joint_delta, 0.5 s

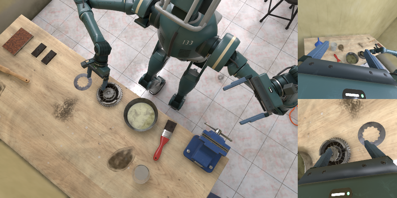R joints 82 67 -83 129 -123 75 73, 464 -246 78, 56 2 -83, -10 -99 -10, 101. L joints 56 79 20 115 -68 87 16, 321 338 469, 80 -53 -29, -53 -84 6, 110. Torso joints 364. Camera 621 208 1130, -22 -16 -96, -58 81 0

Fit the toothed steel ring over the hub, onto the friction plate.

R480558496464481490431509
